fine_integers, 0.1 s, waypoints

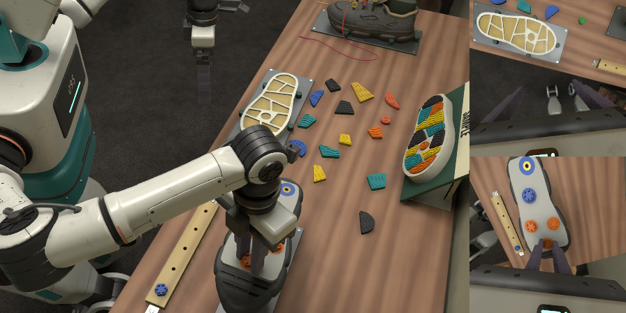R 509 -352 192, 0 -1 -100, 66 -75 0, 23. L 418 137 185, 0 0 -100, 0 -100 0, 128. Base. Camera 463 -767 897, 2 68 -74, 100 -1 2
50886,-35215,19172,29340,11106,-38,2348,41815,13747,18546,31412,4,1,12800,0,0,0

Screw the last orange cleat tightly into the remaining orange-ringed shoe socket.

50896,-35239,19157,29279,11232,-42,3749,41862,13713,18614,31414,4,-1,12800,-59,0,-3
